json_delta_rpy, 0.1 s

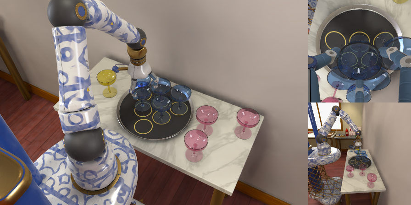R 463 78 141, 0 -1 -100, 100 3 0, 79, tips 0 -48 146, 42 24 146, -40 23 146. Base. Camera -230 -405 1011, 56 34 -75, 49 -87 -3

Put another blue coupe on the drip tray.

{"arm": {"position": {"x": -0.1, "y": 0.4, "z": -6.4}, "grip": 0.45}}
